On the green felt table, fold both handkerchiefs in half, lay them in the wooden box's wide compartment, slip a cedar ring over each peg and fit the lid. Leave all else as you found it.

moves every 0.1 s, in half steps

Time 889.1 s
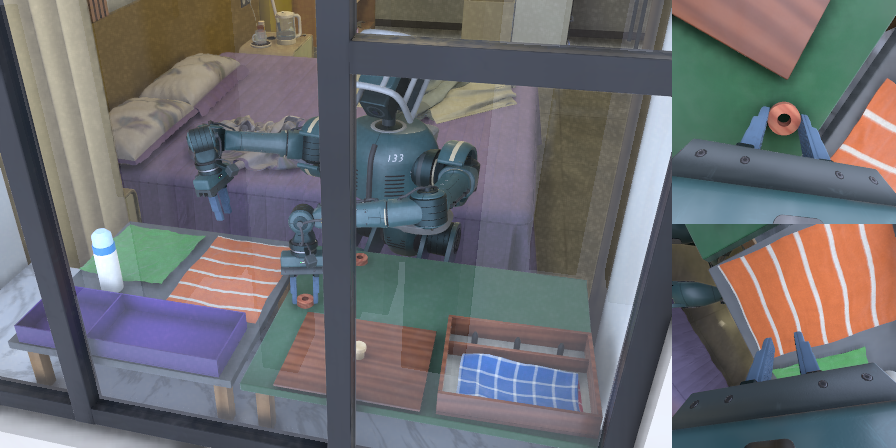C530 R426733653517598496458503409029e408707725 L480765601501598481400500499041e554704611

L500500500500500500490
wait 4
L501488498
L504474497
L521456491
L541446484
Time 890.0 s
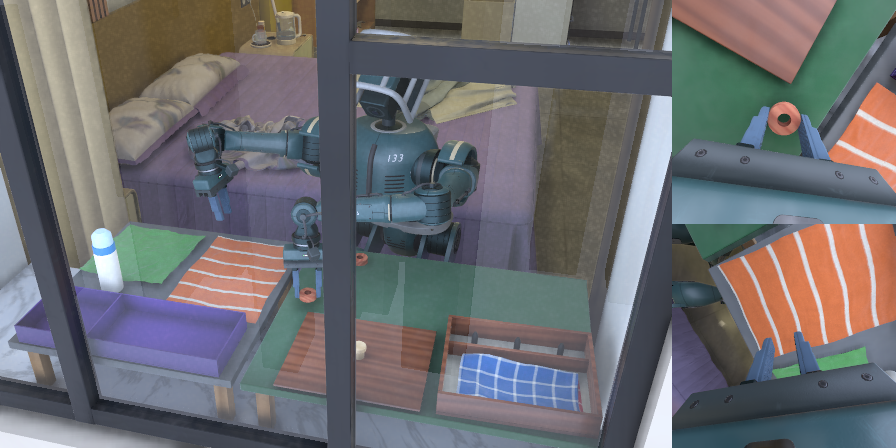C530 R426733653517598496458503409029e408707725 L483759600500598480400500499041e556702610

L565446474
L582454467e583472482
L592462461e591476484
L592470461e591486488
L595478461e589496492
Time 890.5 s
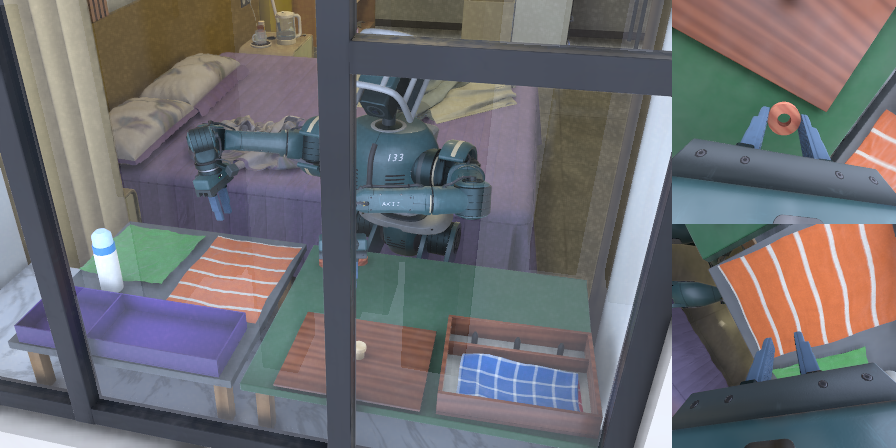C530 R426733653517598496458503409029e408707725 L506748590500598481400500499041e578696606

L595484461e591500497
L597490460e590504502
L597498460e590510506
L595500461e586514510
L597500460e583512516
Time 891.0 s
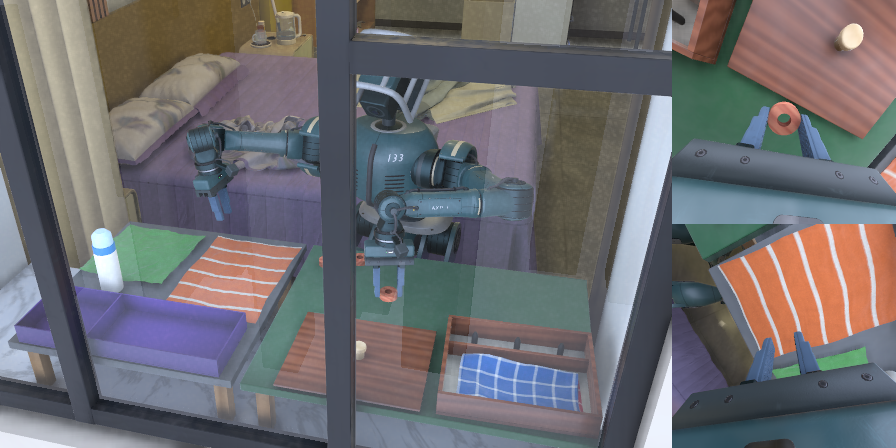C530 R426733653517598496458503409029e408707725 L532746580500598481400500499041e602698607

L595500461
L597500460
L596500462
L597500460
L597500460e562512532
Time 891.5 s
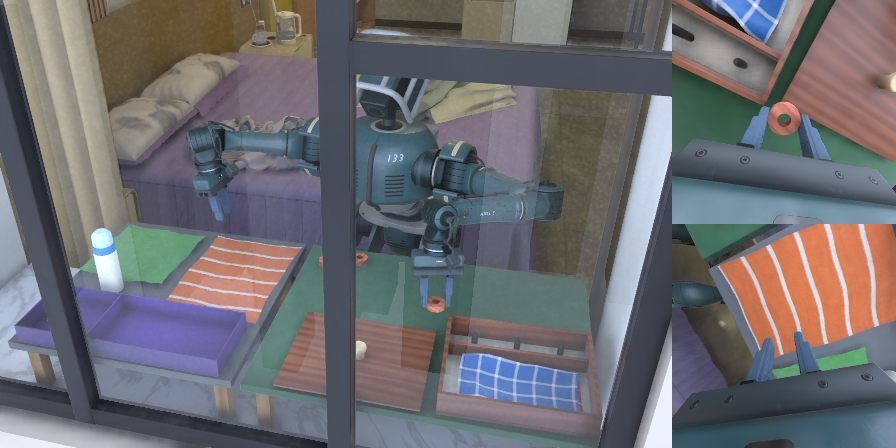C530 R426733653517598496458503409029e408707725 L559746569500598481400500499041e622703613

L597500460
L595500461
L597500460
L596500462
L596500462
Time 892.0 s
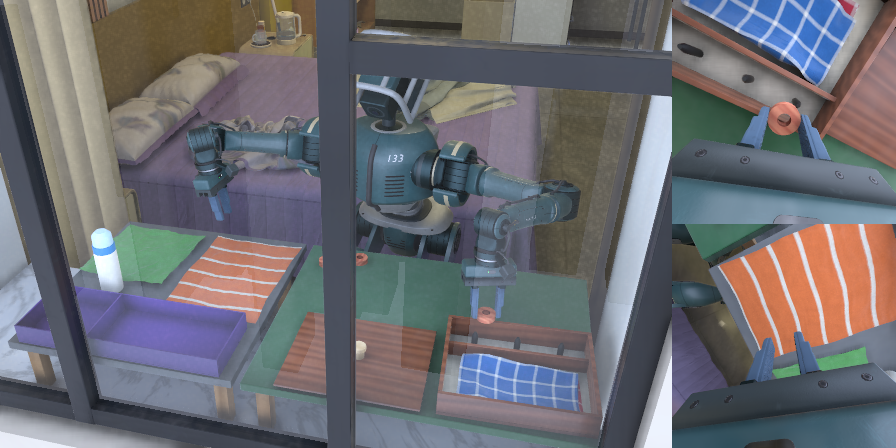C530 R426733653517598496458503409029e408707725 L585746559500598481400500499041e635707621

L597500460
L596500459e522506519
L588500464e516500516
L579500468
L555500478
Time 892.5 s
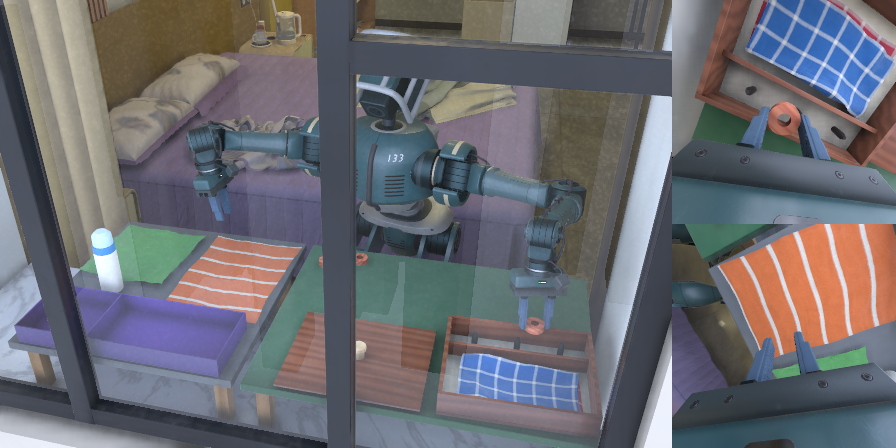C530 R426733653517598496458503409029e408707725 L609747549500598481400500499041e640709625

L535500485
L515500493
hold
hold
hold
L511502497
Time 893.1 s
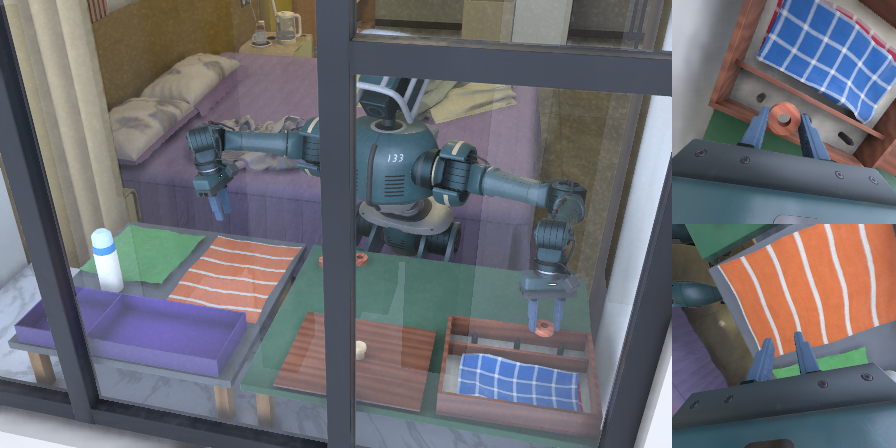C530 R426733653517598496458503409029e408707725 L612747548500598481400500499041e641709625

L526504494
L545512488
L554520484
L538528489
L515534494
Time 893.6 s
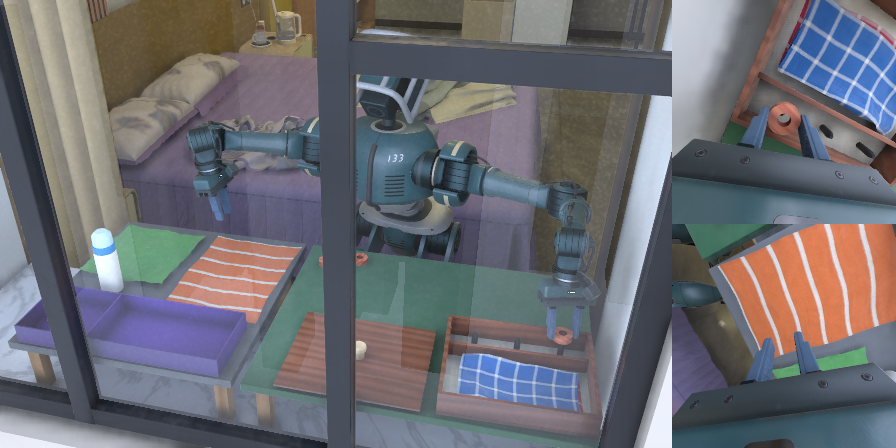C530 R426733653517598496458503409029e408707725 L622751545500598481400500499041e642710626

L503530499
L500524500
hold
hold
hold
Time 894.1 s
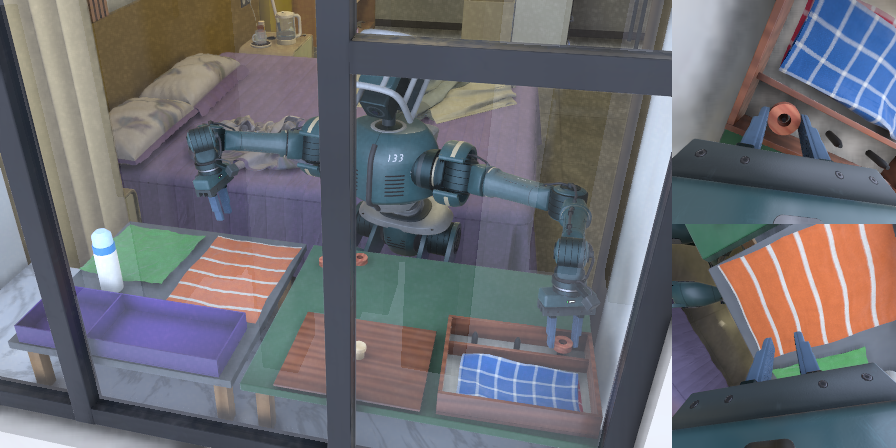C530 R426733653517598496458503409029e408707725 L622756545500598481400500499041e642712627

L500506500
L500516500
L500526500
L498530499
L500528500
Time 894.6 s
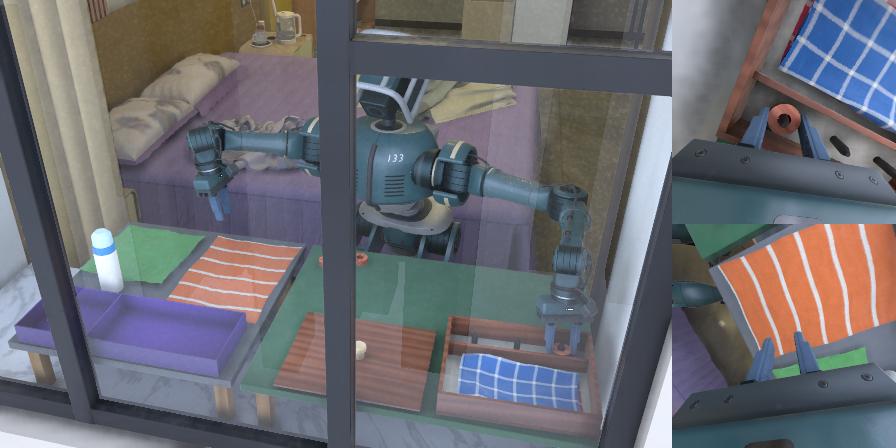C530 R426733653517598496458503409029e408707725 L622761545500598481400500499041e643713627

L500520500499500502500
hold
L500502500500500500511
hold
hold
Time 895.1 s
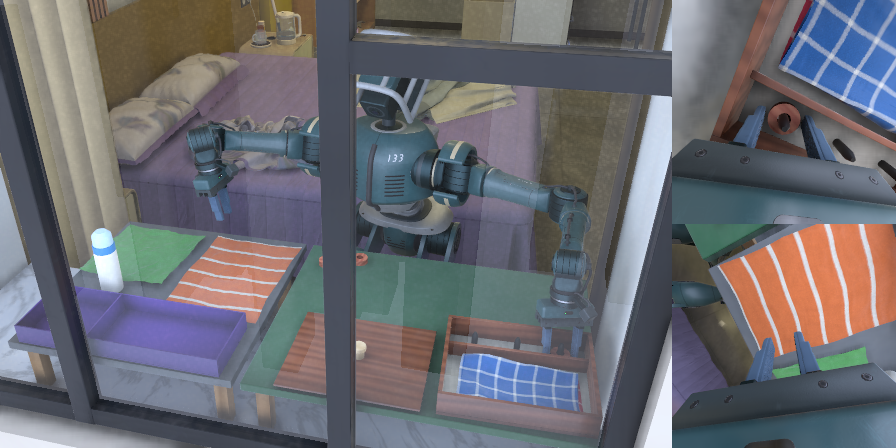C530 R426733653517598496458503409029e408707725 L622763545500598481400500499052e643714627

hold
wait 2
L500488500
L500470500
L496444503
L490426506
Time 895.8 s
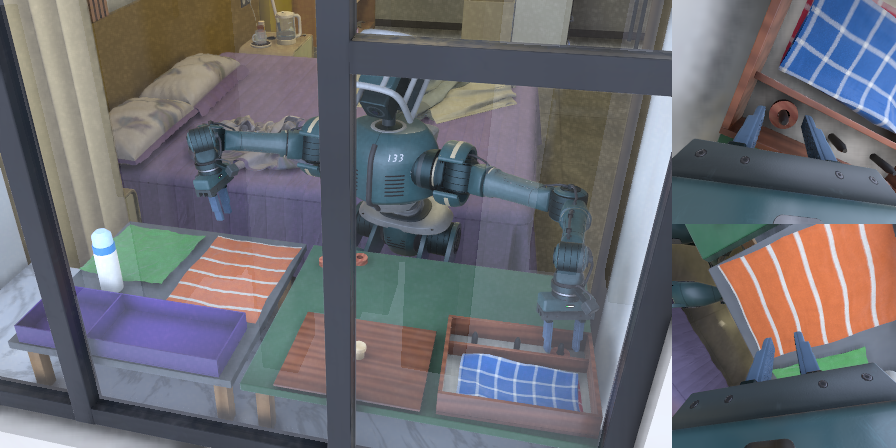C530 R426733653517598496458503409029e408707725 L622757545500598481400500499052e643712627

L468432526e501482503
L441452545e509490512
L424480559e511496513
L417500564
L416506566
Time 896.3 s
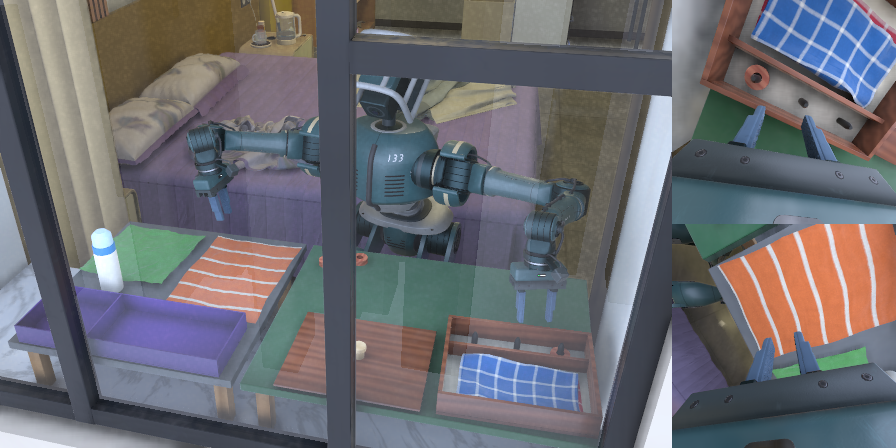C530 R426733653517598496458503409029e408707725 L606746557500598480400500499052e644710629

L416508566502500501503
L416508566
L414508565
L414508565
L414508565
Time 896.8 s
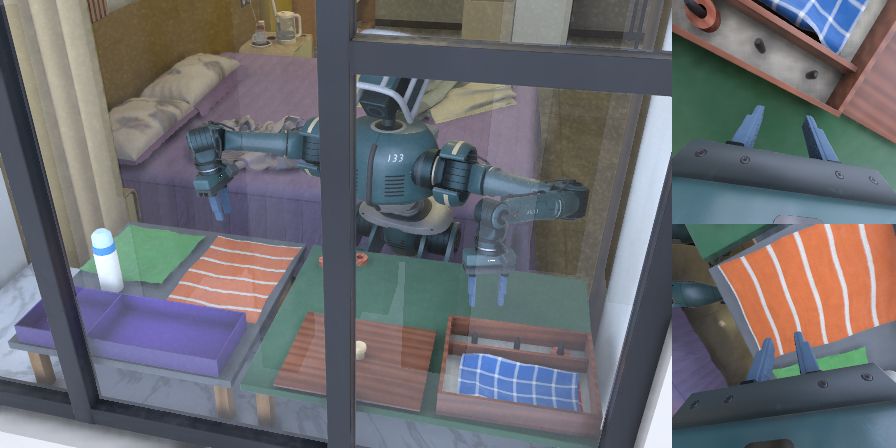C530 R426733653517598496458503409029e408707725 L583748575500598481400500499055e643710627

L413506567e471478475
L415508568e465476472
L416506566
L417508564
L414506565
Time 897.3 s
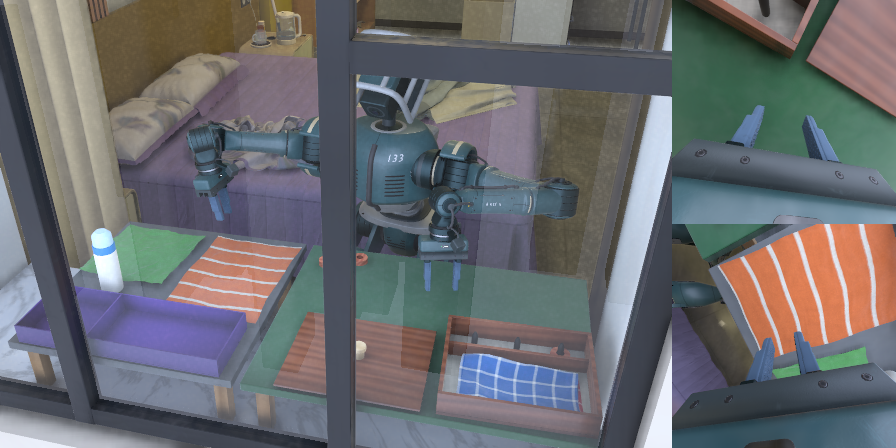C530 R426733653517598496458503409029e408707725 L560750593500598481400500499055e632704619

L414506565500500500503
L414506565
L415508568e416470466
L413508567e407470470
L416506566e402474476
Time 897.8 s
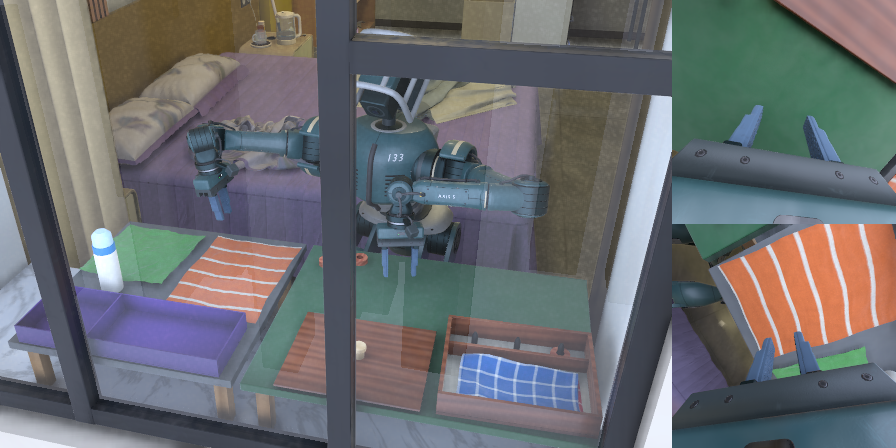C530 R426733653517598496458503409029e408707725 L536751610501598480400500499058e610697609

L416506566502500501500e398480483
L416506566e394482490
L417506564e393486496
L416506566e392486505
L413506567
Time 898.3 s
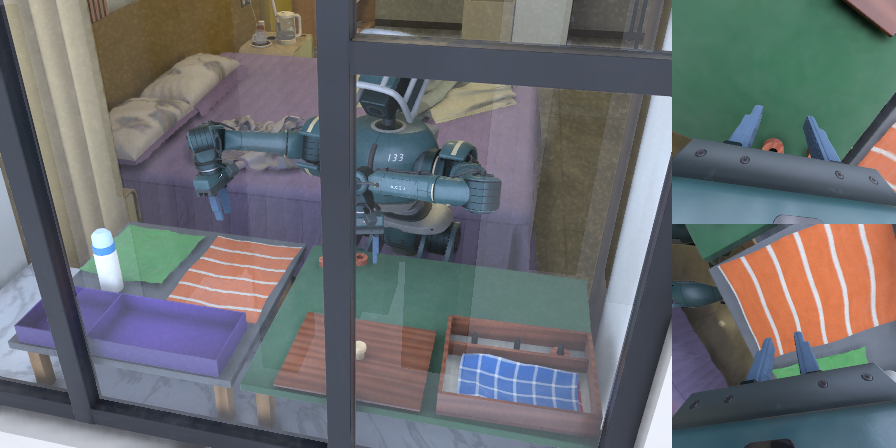C530 R426733653517598496458503409029e408707725 L513753628501598481400500499058e580692607

L414506565
L422506560
L432506554502500501503
L451504539
L468502526e465494518
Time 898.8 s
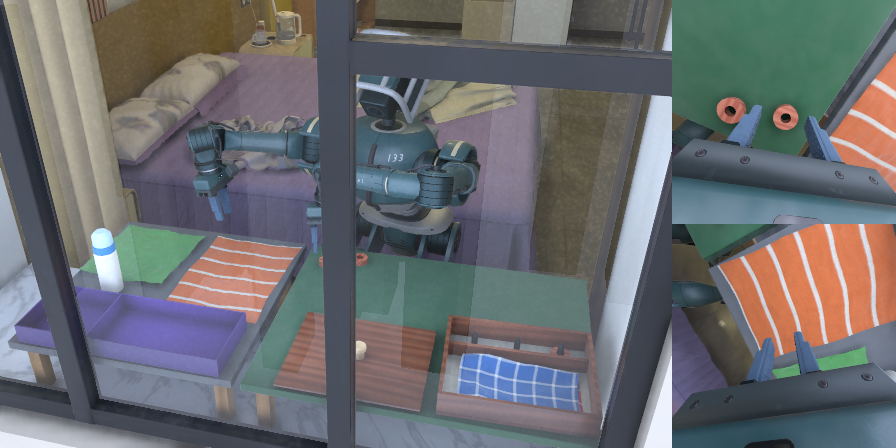C530 R426733653517598496458503409029e408707725 L494755643501598481400501498061e556692613

L485500510
L496500503
hold
hold
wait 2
L503508499
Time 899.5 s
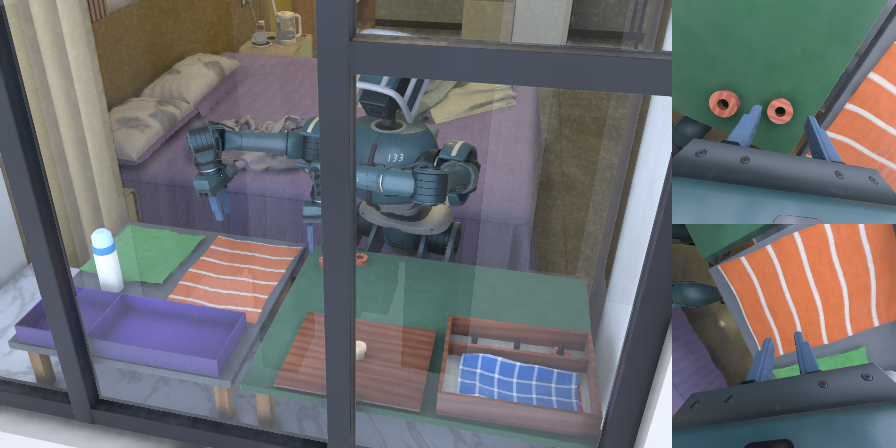C530 R426733653517598496458503409029e408707725 L492755644500598481400500499061e554691614

L505520498500500500497
L505536498
L505546498
L504542500
L500528500
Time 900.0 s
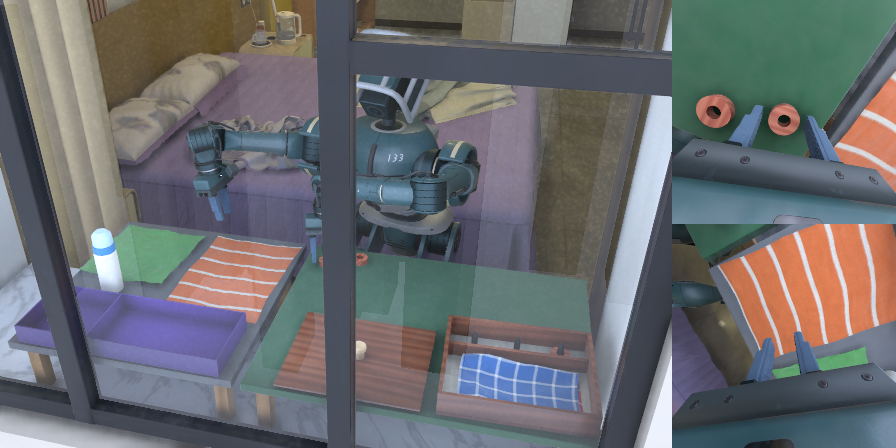C530 R426733653517598496458503409029e408707725 L493764644500598481400500499058e554696613

L500514500
hold
hold
L500500500499500502494
hold
L500500500500500500500
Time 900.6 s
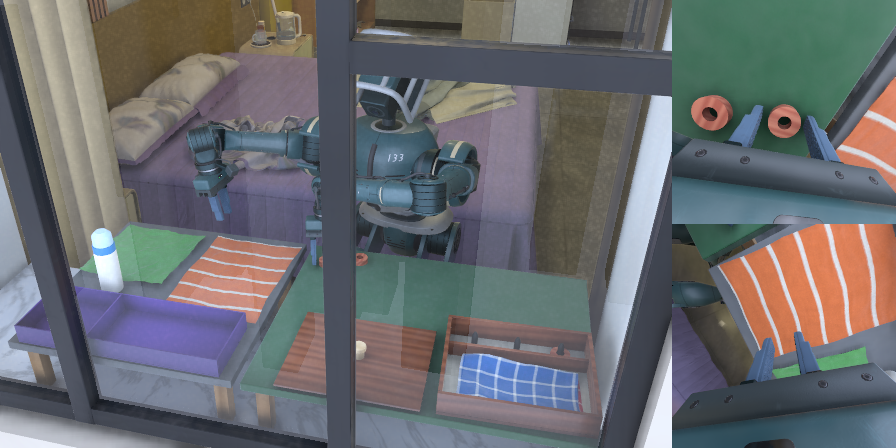C530 R426733653517598496458503409029e408707725 L493766644500598481400499499058e553697613

hold
hold
hold
L500500500500500500460
L500500500500500500460
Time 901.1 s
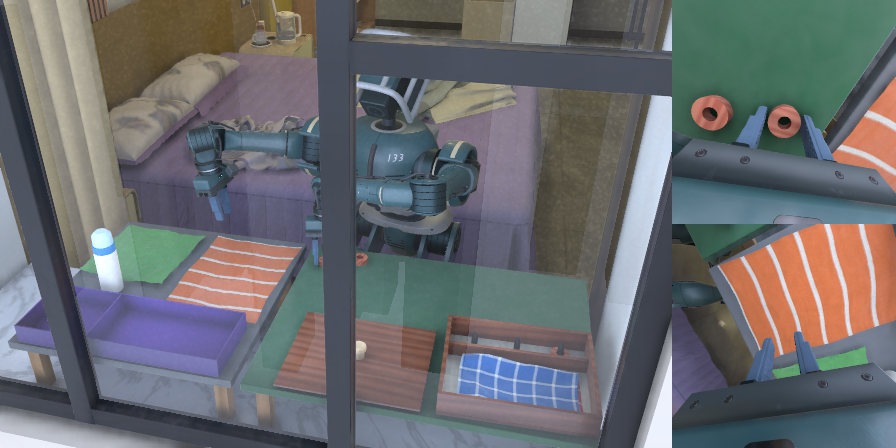C530 R426733653517598496458503409029e408707725 L493766644500598481400500499043e553697613

L500500500500500500460
L500500500500500500490
L500500500500500500490
L500500500500500500490
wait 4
L500486500
L504472497
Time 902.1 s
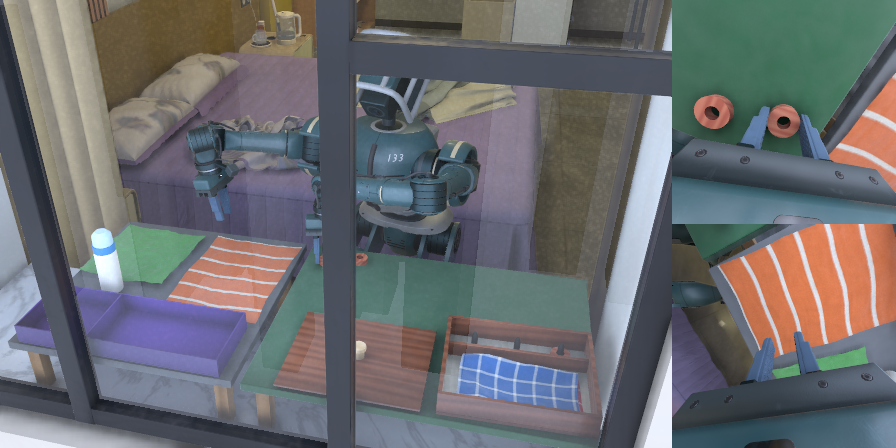C530 R426733653517598496458503409029e408707725 L493764644500598481400500499041e554697613

L519456483
L536446467
L555444450e576472482
L568454439e592478482
L573462433
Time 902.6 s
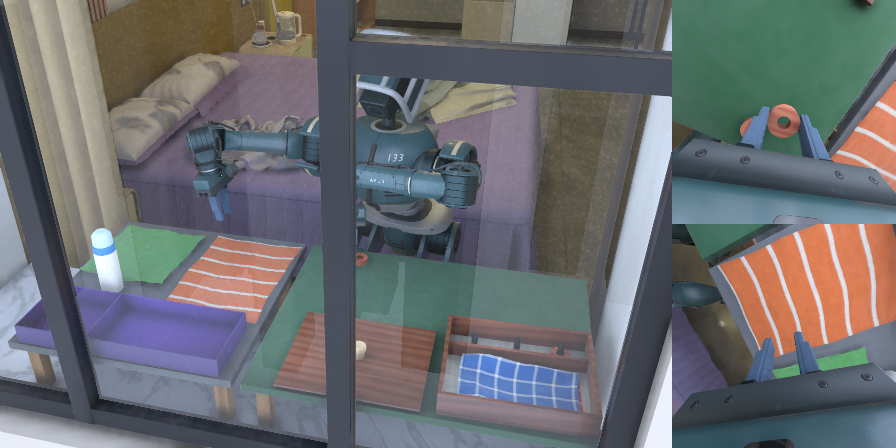C530 R426733653517598496458503409029e408707725 L507751632499598481400499499041e570691609

L576470432
L577478430
L576486428
L577492426e597512505
L579498427
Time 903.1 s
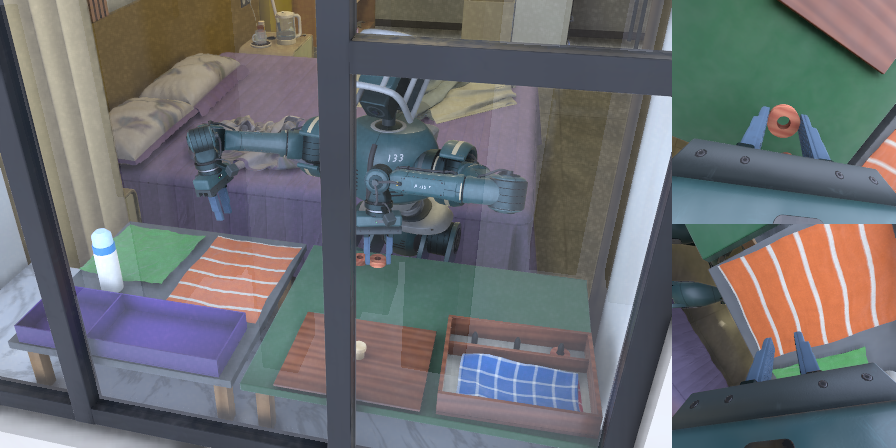C530 R426733653517598496458503409029e408707725 L528746613499598481400499499041e598693607

L576498428498500499500
L577500426
L578500424
L579500427e570520527
L576500428e564518528
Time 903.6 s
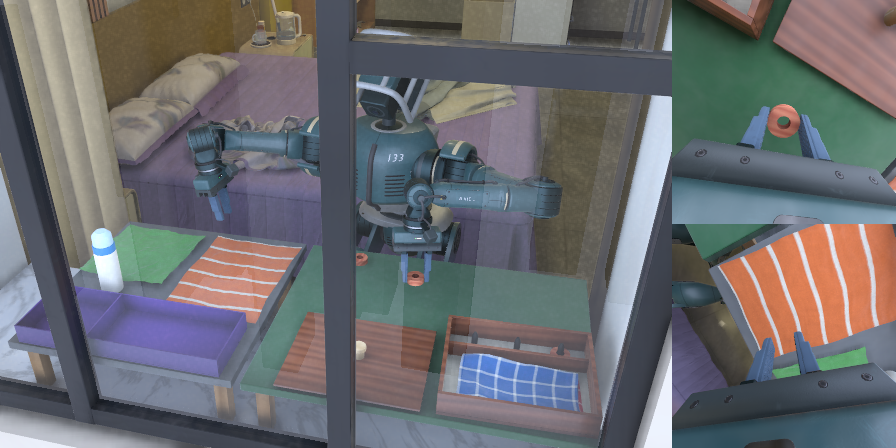C530 R426733653517598496458503409029e408707725 L549746593500598481400499499041e621700613

L576500428e554518527
L579500427
L577498426
L577500426
L579500427
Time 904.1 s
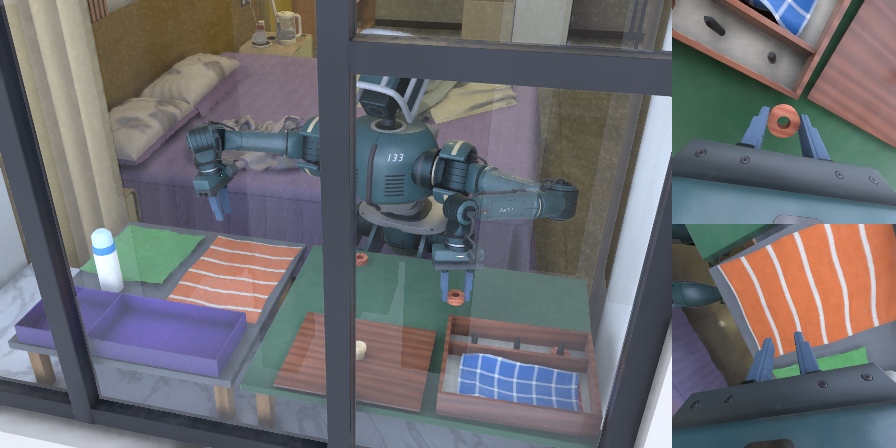C530 R426733653517598496458503409029e408707725 L570746574500598481400499499041e633706620

L579500427
L576498428
L569500433
L562500441e500496500
L546500457499500497500
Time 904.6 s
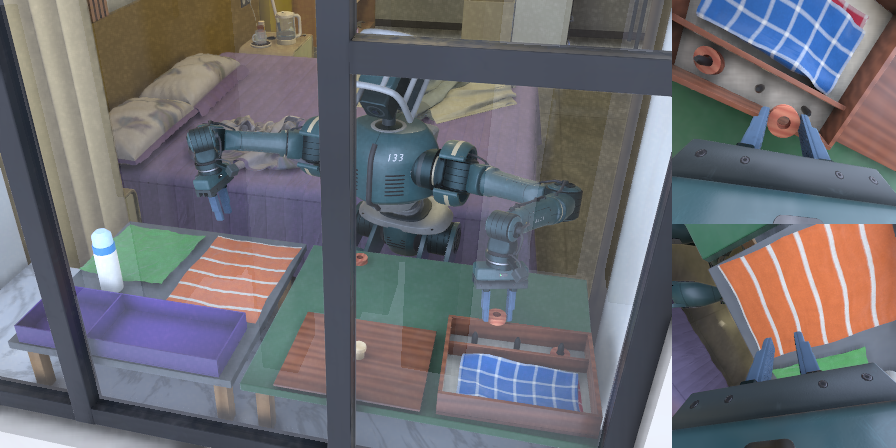C530 R426733653517598496458503409029e408707725 L589746556500598482400499499041e637708622

L529498472
L512500486
hold
hold
hold
hold
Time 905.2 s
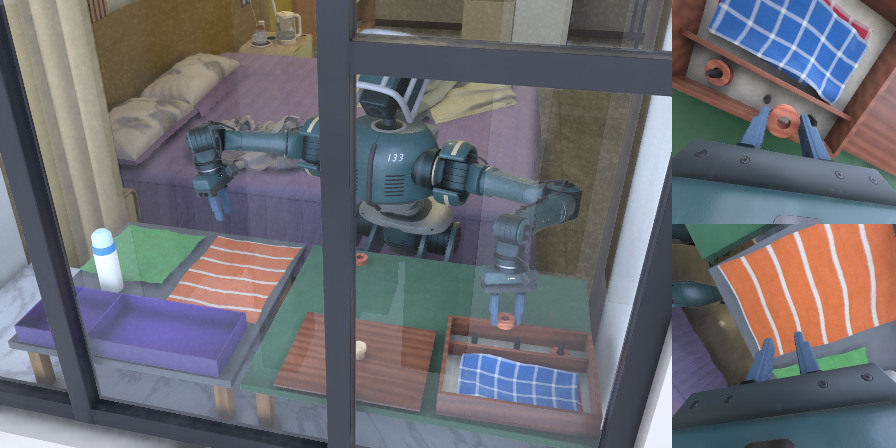C530 R426733653517598496458503409029e408707725 L592746553501598481400500499041e636707622

L509502496
L521506491
L534516484499500502500
L537526482
L526532487
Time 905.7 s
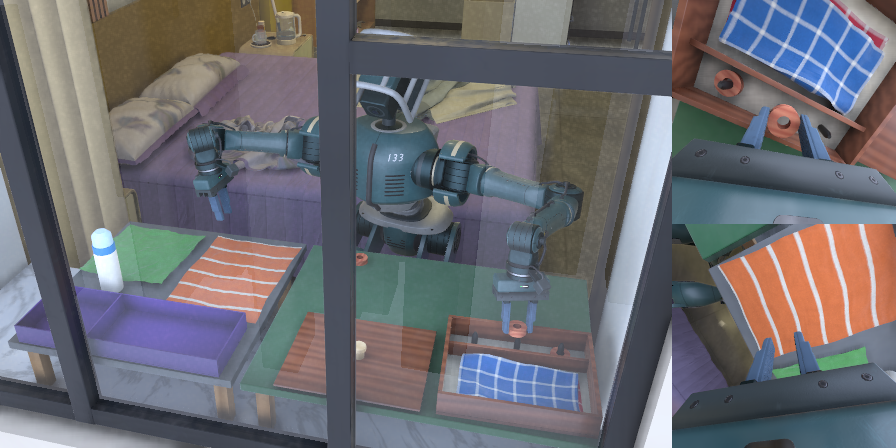C530 R426733653517598496458503409029e408707725 L599751550500598481400500499041e638709623

L507532495
L501526498
L500520500
L500512500
hold
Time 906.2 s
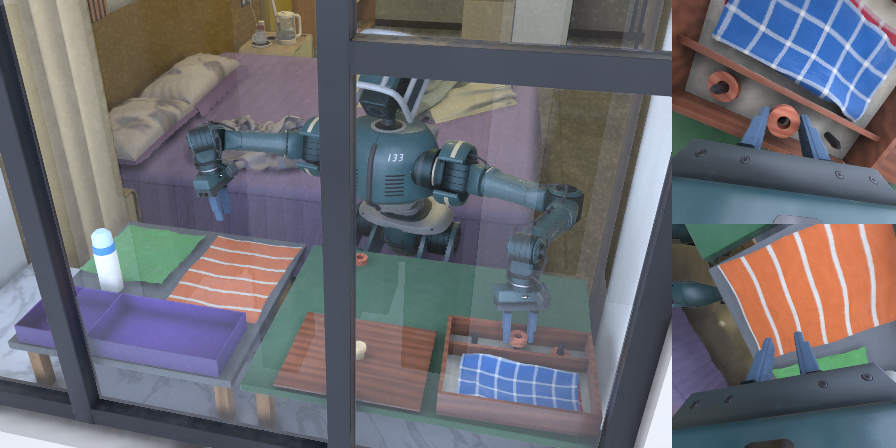C530 R426733653517598496458503409029e408707725 L599756550500598481400500499041e639711623

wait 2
L500506500
L500514500
L500526500
L500530500
L500528500
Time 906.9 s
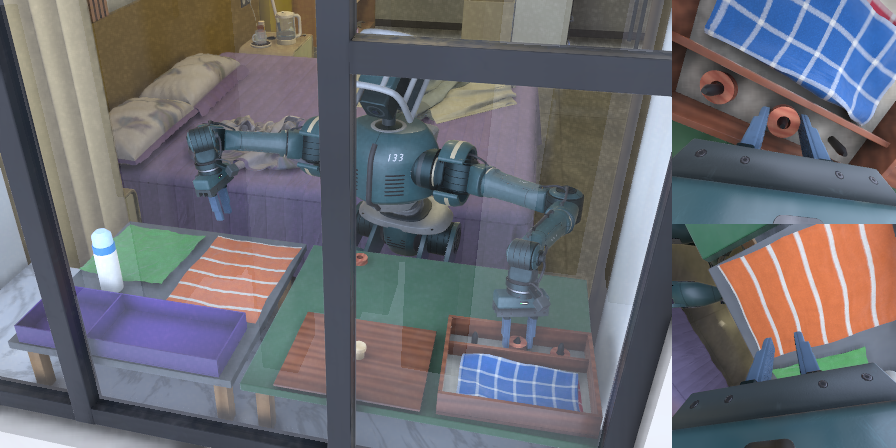C530 R426733653517598496458503409029e408707725 L599761550500598481400500499041e639712623

L499520502
hold
L500502500500500500511
hold
hold
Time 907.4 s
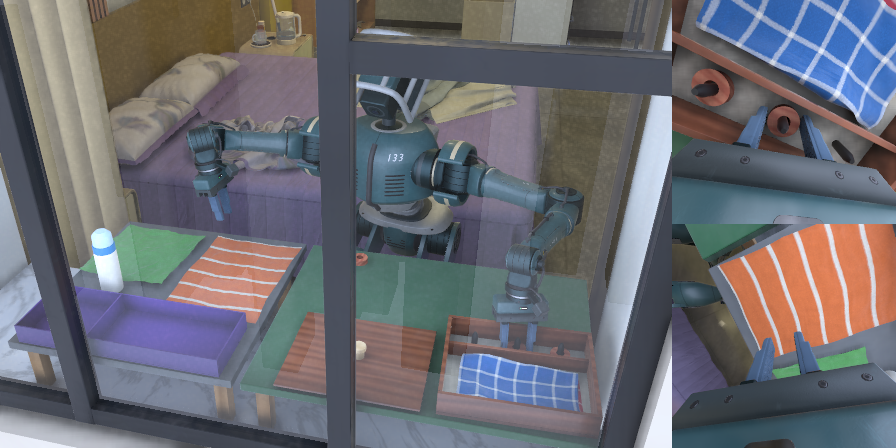C530 R426733653517598496458503409029e408707725 L599763550500598481400500499050e639713623

hold
hold
hold
L500486500
L500470500
L497444501
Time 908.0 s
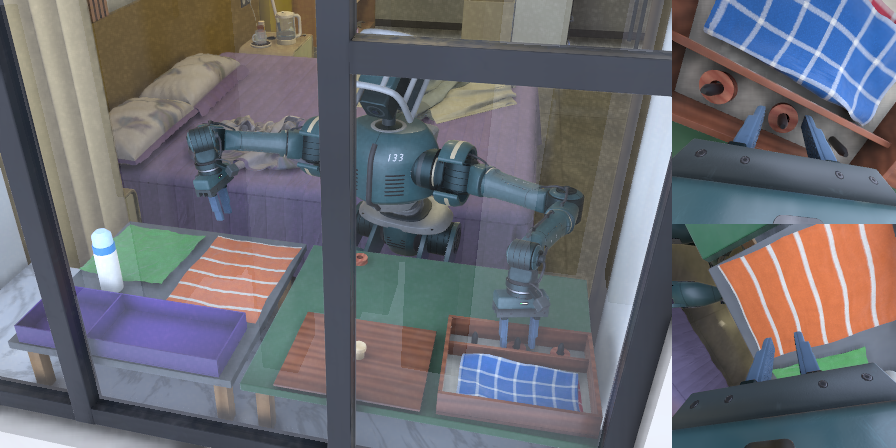C530 R426733653517598496458503409029e408707725 L599759550500598481400500499052e639712623

L492426507e496476500
L471432532
L452454558
L440482572
L433500577502498501503
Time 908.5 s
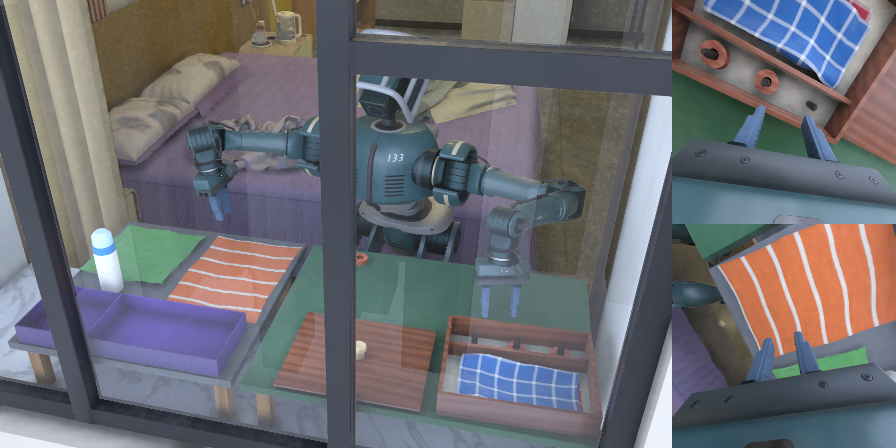C530 R426733653517598496458503409029e408707725 L588746563500598480400500499052e640708624

L428510581
L431510581
L430510582
L428508581e484488487
L430508582e476482482
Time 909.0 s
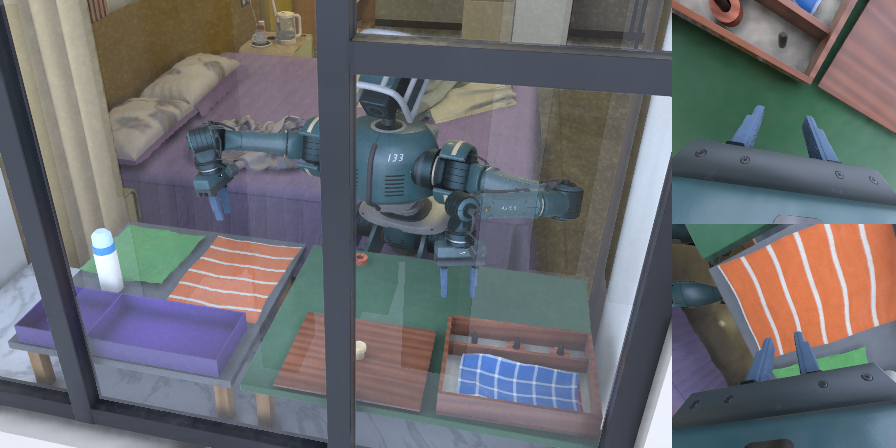C530 R426733653517598496458503409029e408707725 L569749585500598481400500498055e638708623

L431508581e469480478
L431510581
L429508580500500500503
L429508580
L430508582
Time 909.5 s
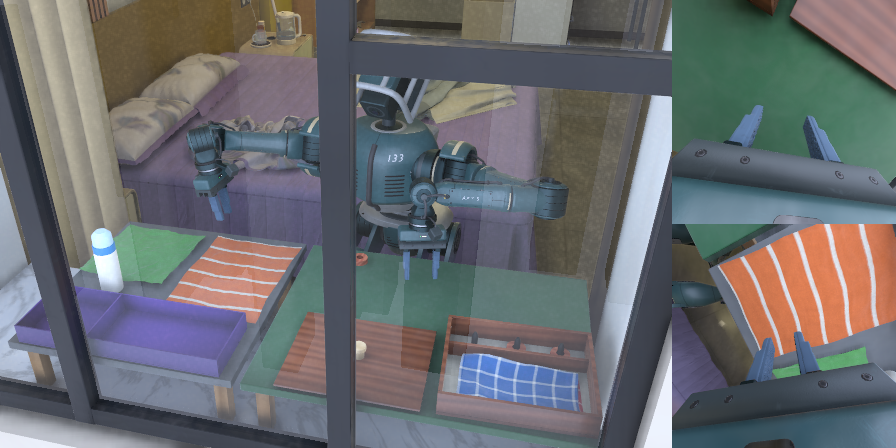C530 R426733653517598496458503409029e408707725 L549751606500598480400500498058e626702615

L430508582e422470467
L430508582502500501500e413466471
L431508581
L431508581
L428508581
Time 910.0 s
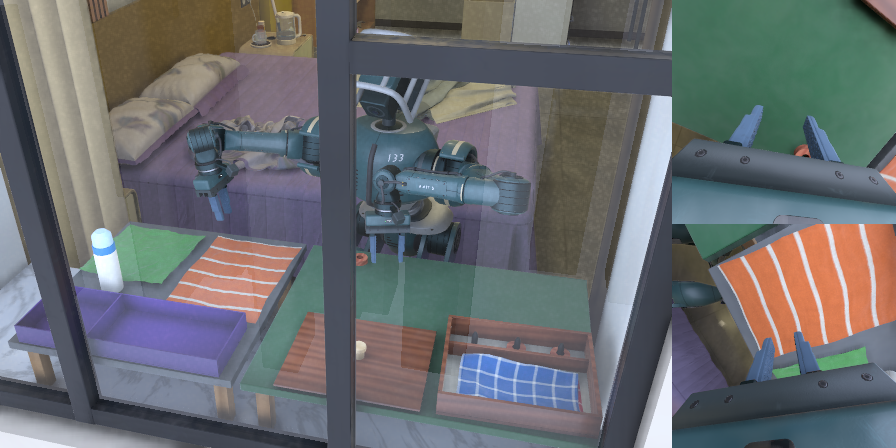C530 R426733653517598496458503409029e408707725 L530753629500598480400500498058e600694607

L431508581502500501503
L436506575e394480506
L444506565e406480513
L458504548
L474504531
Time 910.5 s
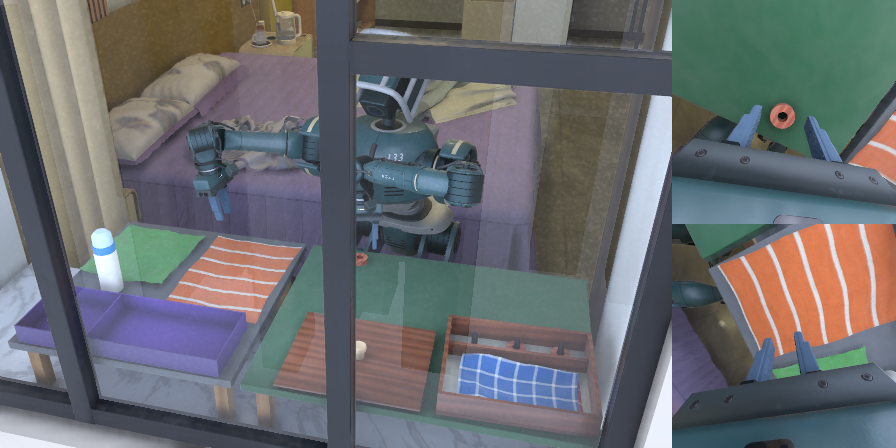C530 R426733653517598496458503409029e408707725 L516754645500598480400500498061e573689609

L488502514
hold
hold
L502510501502502501500
L503522504502502501497
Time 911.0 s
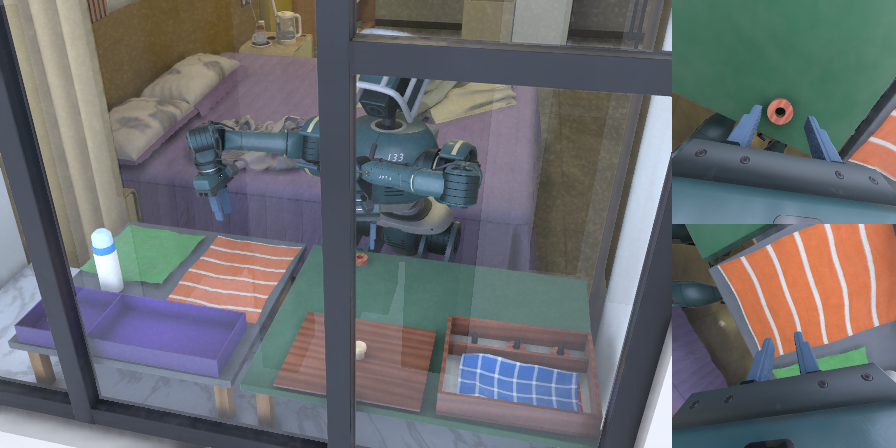C530 R426733653517598496458503409029e408707725 L515756647500598482400499499061e571690609

L503538504
L501548503
L501542503500502500500
L501528503
L500514500
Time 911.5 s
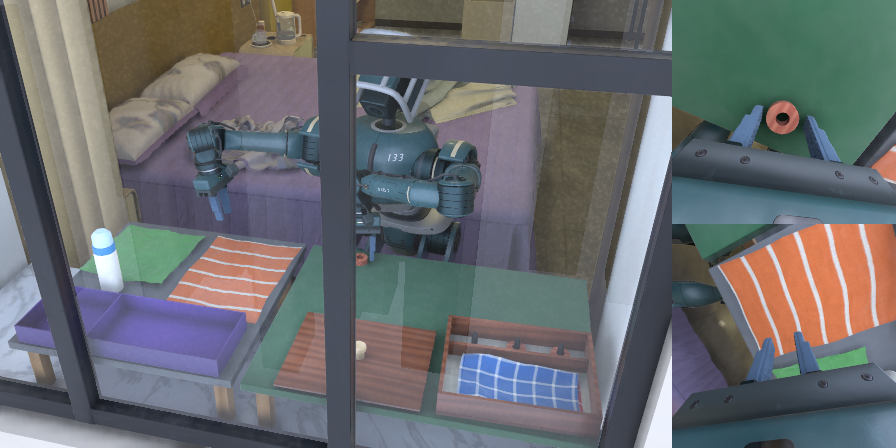C530 R426733653517598496458503409029e408707725 L515766647500598482400500500058e569696608

hold
hold
L500500500500500500494
hold
hold
hold
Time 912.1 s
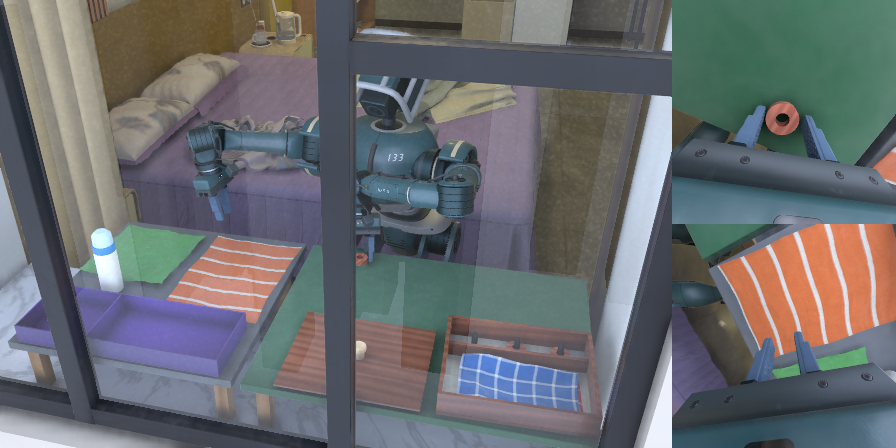C530 R426733653517598496458503409029e408707725 L515766647500598482400500500052e568696608

L500498500500500500460
L500498500500500500460
L500500500500500500460
L500500500500500500490
L500500500500500500490
L500500500500500500490
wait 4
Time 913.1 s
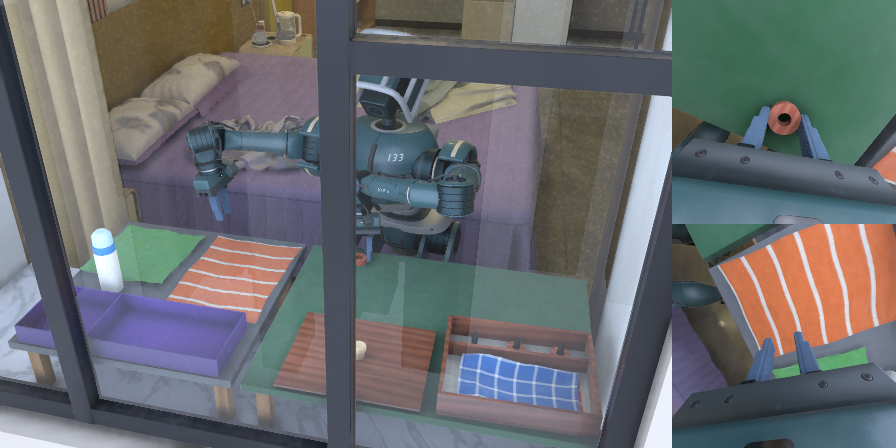C530 R426733653517598496458503409029e408707725 L515766647500598482400500500040e568696608

L500486500
L503470495
L515454476
L528444456e567474498
L544446435e591480500
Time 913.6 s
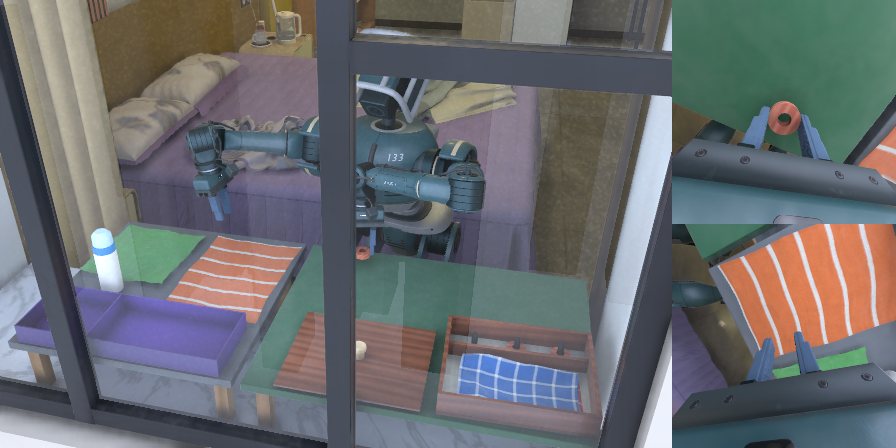C530 R426733653517598496458503409029e408707725 L518757643499598482400499500040e577692607

L552452421
L556462414
L558470411
L559480409
L557486408498498499500
